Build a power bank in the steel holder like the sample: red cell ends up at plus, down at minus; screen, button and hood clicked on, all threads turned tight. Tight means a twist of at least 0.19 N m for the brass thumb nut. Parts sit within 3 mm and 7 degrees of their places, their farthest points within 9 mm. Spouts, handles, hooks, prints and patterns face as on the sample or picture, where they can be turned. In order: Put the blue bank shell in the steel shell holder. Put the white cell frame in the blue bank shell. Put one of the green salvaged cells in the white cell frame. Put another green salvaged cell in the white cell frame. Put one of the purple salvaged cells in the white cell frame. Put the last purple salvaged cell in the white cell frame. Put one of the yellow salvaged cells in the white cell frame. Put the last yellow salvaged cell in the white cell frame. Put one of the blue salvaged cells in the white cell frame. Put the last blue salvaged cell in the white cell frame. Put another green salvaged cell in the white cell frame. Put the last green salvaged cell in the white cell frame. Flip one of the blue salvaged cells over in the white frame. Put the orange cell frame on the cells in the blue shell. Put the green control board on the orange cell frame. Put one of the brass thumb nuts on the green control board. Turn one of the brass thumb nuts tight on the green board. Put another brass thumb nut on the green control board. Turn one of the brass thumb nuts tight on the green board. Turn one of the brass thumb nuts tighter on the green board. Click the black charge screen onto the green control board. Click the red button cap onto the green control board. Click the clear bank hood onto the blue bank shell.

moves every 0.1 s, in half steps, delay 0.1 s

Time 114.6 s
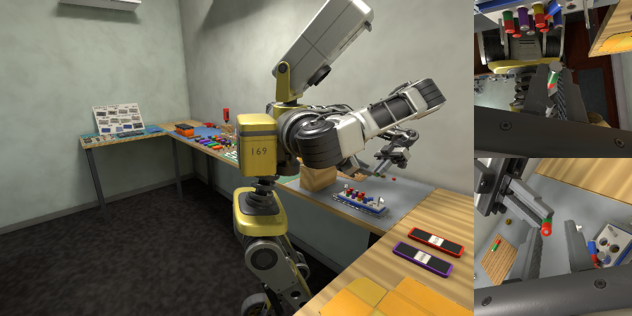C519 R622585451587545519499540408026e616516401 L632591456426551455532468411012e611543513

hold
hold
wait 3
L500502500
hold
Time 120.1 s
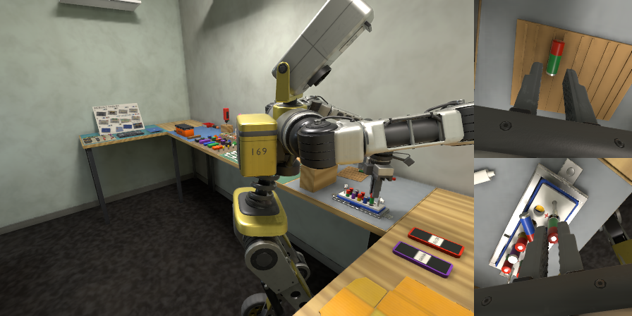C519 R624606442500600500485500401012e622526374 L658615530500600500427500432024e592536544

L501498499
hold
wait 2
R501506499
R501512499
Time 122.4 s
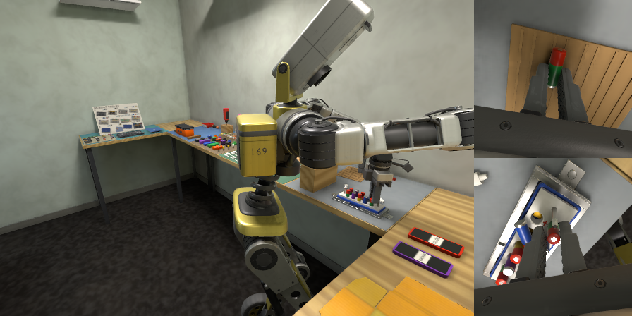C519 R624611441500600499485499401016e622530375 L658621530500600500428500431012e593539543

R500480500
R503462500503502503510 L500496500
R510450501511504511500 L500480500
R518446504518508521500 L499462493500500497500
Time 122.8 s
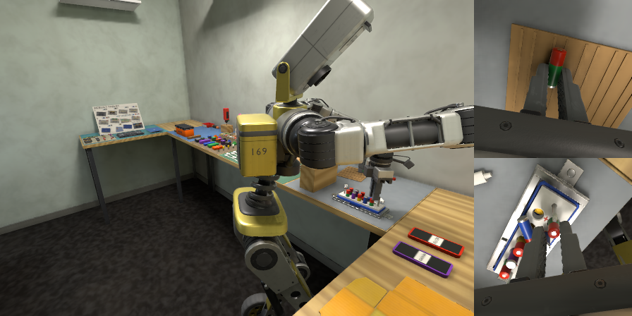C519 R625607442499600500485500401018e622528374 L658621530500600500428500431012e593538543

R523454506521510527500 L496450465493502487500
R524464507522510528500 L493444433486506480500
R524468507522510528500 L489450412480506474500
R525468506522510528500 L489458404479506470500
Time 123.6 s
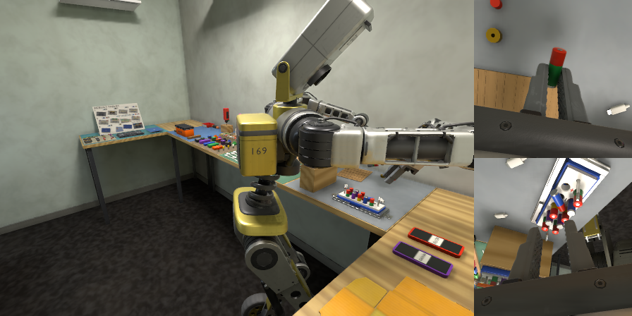C519 R635590444464586536465523409026e621536361 L654601501530593479425509435012e580532552

R527466507522510528500 L486458401478508472500
R527464507524510527500 L486458401479508470500
R525466506524512527500 L486458401479508470500
R525466506522512528500 L485458402478508469500
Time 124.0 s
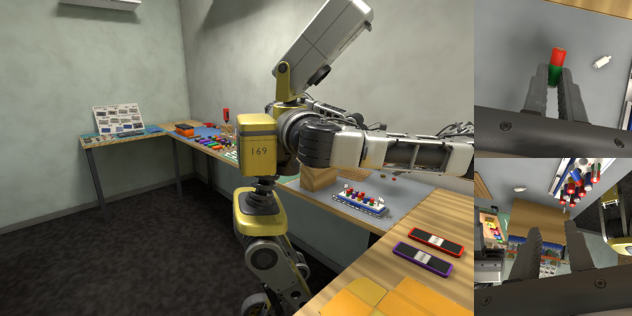C519 R641582445451569553453530417026e621541362 L651592479548579462424516437012e579532553

R528464506522510528500 L486458404479506470500
R528466506521510527500 L486458409480506472500
R521474504517508520500 L489466429483506477500e521526485
R513482501513504513500 L493478453489504483500e517516486
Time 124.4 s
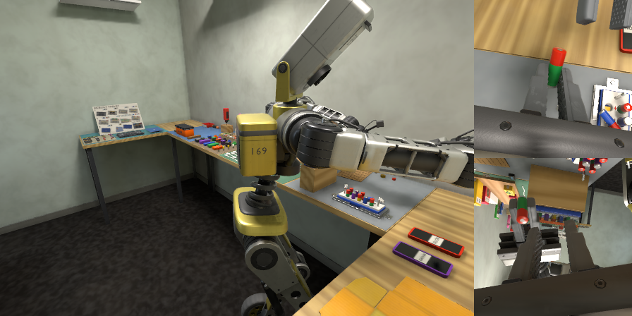C519 R647574446444547568440532427026e621546365 L648583458561560448425523438012e583538551

R507492501507502507500 L497488477494502491500
hold
R500500500
hold
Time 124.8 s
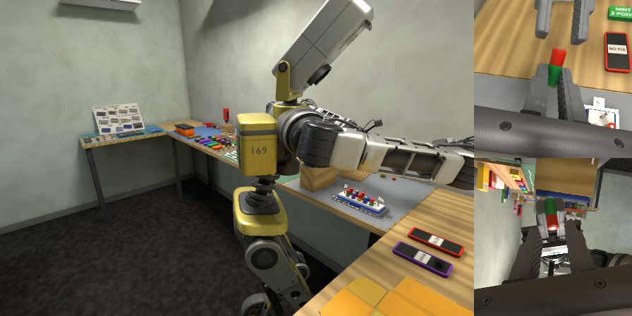C519 R649572446442539572436533431026e621548367 L646580452564552443425525439012e585540549

hold
L500500500
R497506506
R494516514
R493524518
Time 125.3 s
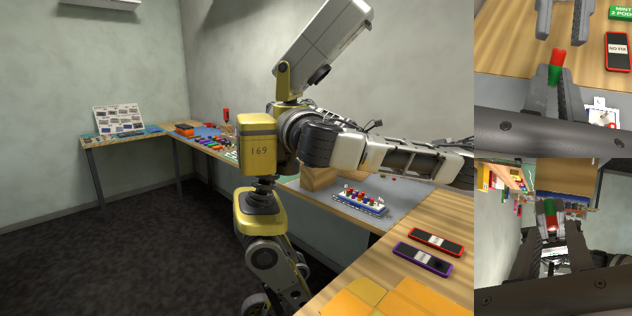C519 R648573447442539572436533431026e621548367 L646580452564552444425525438012e585540549

R493524516
R496518510
R497508506
hold
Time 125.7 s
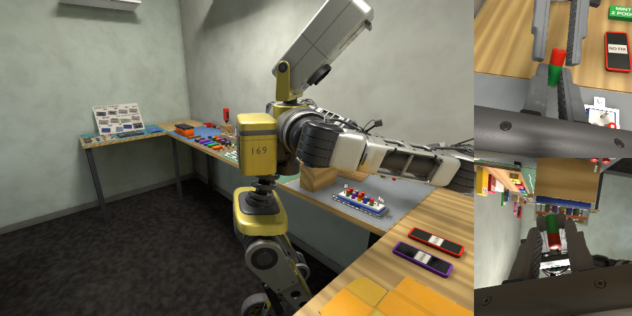C519 R647577450442539572436533431026e621550369 L646580452564552444425525438012e585540549

hold
R501500499499500501474
hold
R500500500500500500500
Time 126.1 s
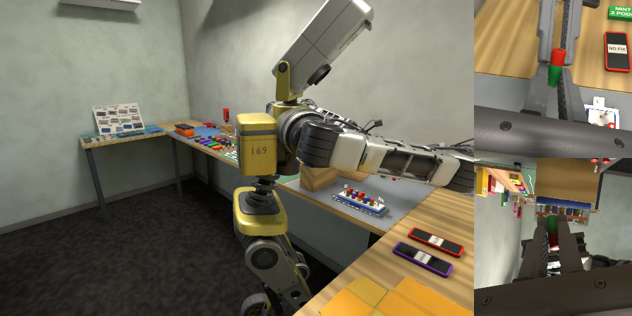C519 R647577450442539571436532430013e621550369 L646580452564552443425525439012e585540549

hold
L500500500500500500512
hold
hold
hold
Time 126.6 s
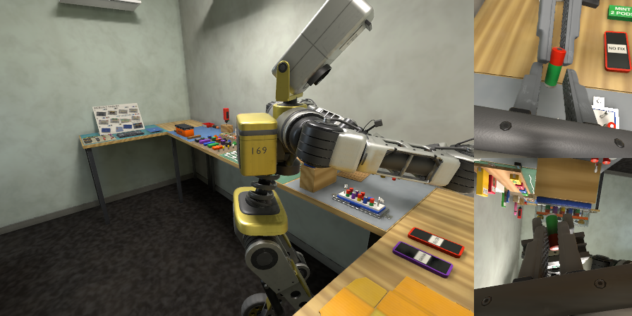C519 R647577450442539572436532431012e621550369 L646580452564552443425525439024e585540549

R501492496 L497502506
R503480486500498500500 L489504517
R497486483496492496500 L483502537
R487510487489482489500 L483494562
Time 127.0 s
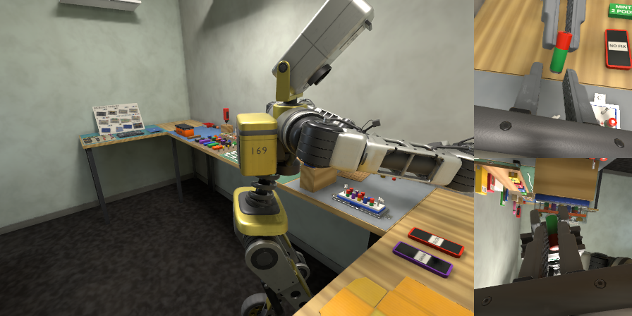C519 R648575448442540571437532430012e621549368 L645580454564552443425525439024e583540550

R477530494485476487500 L485486579
R475538497483474486500 L488480588
R475540497482474484500 L490478586
R475540497482474484500 L491480585
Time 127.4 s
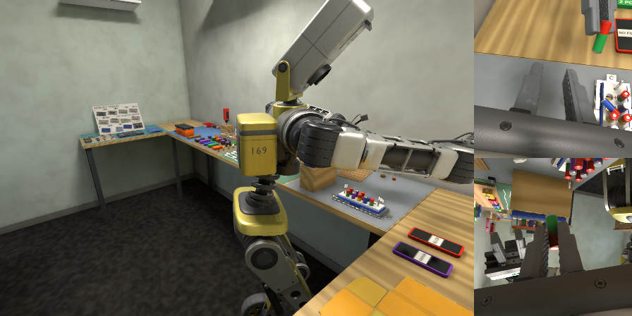C519 R643581447435553554454529416012e621547372 L642577472564552443425525439024e566536559

R475540497483472486500 L494490568
R477540497483472486500 L497506540
R477540497482474484500 L498516518
R477540497483474483500e500488523
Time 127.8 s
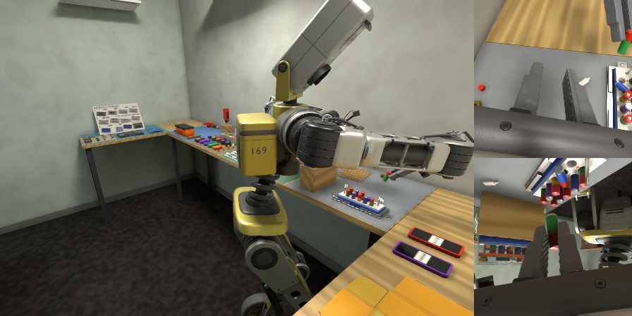C519 R637590446433567532475521405012e622546379 L641576484564552443425525439024e553535562

R477540497485474484500
R477540497483474486500
R477538497483474486500
R480538497483474486500
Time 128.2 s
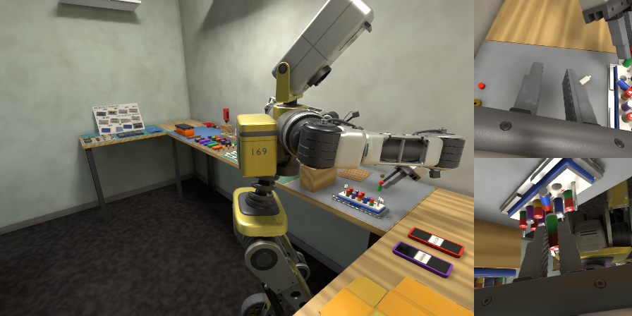C519 R632599446437577509497509401012e622544385 L641577485564552443425525439024e552536563

R483538497486478489500
R490538499492486491500
R496528499496494496500
R497512500499498499500
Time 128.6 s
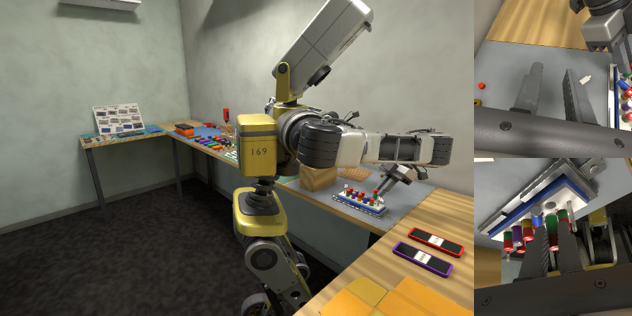C519 R629607445443582494511500401012e621546391 L641577485564552443425525439024e552536563

hold
hold
hold
R501506499
R503512497
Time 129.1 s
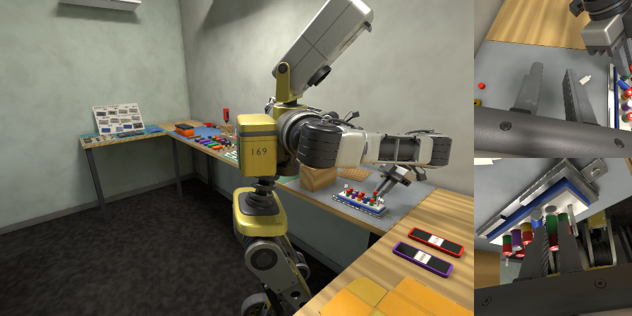C519 R629608445443582493511500401012e621546391 L641577485564552443425525439024e552536563

R501514499
R501510501
R501506501
R500502500
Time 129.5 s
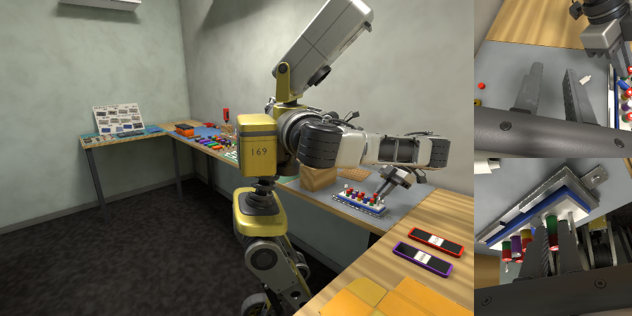C519 R629611445443582493511500401012e620548392 L641577485564552443425525439024e552536563

hold
hold
R500494500 L499504496503496506497e508492497
R500488500 L497510492506494511500
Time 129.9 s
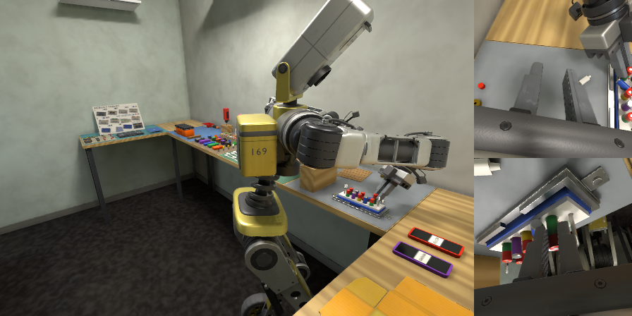C519 R629611445443582493511500401012e620548392 L641577485564553444425524438024e552536563

R500486500 L497514486508490520500
R500484500 L496520482511488528500
R500476500 L493522479514486531500
R500466497 L493522479514484534500e564474482
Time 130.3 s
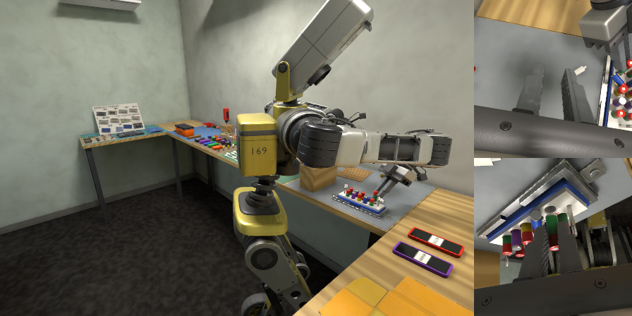C519 R629607445443582493511500401012e621546391 L640580481557567453427517434021e559534561

R496450484500500494500 L492520477513486533500e567470473
R493440467501500487500 L492522477513486533500
R486458441503500480500 L490522479515486533500
R479480419503500472500e499452385 L490520479515486533500
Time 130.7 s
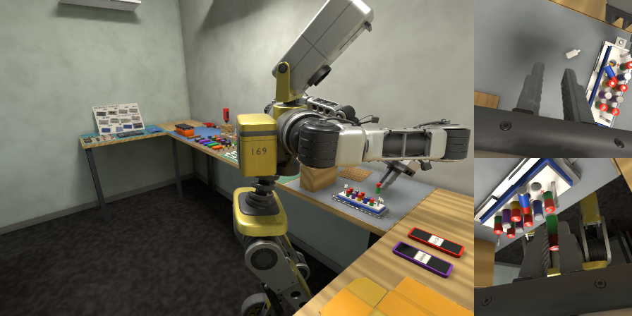C519 R628597440449586494511500401012e622539383 L638585477543584467432506427021e574528555

R474490411503500469500e486452378 L492518477513486533500
R472490409504500470500 L490518476513486533500
R474492411504498470500 L489518477514486531500
R475492409503498469500 L489518477514486531500
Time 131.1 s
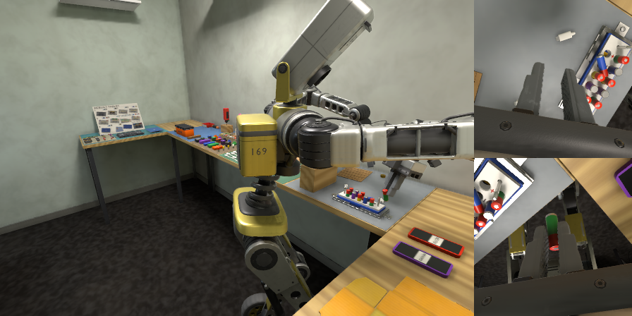C519 R623594421471596497511500401012e619529357 L636590472523595480439498421021e587524546

R475492412503500469500 L489518477513486533500
R476494419503500472500 L489516477513486533500
R483506443503498480500 L489516477513484533500
R490516470501498490500 L489516477513486533500
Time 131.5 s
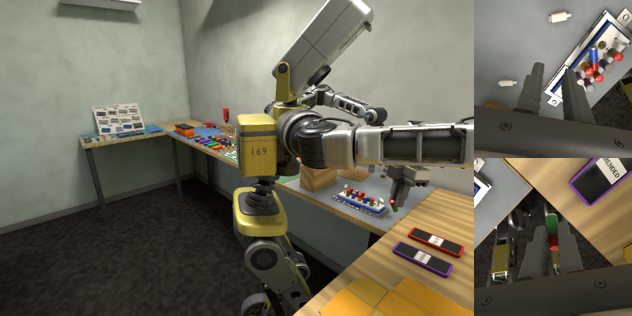C519 R617593402493600500511500401012e608525335 L633593467501600492450493414021e598523535

R497514489 L490516479514486531500
L489516477514486531500
L489514477513486533500
L489514477513486533500
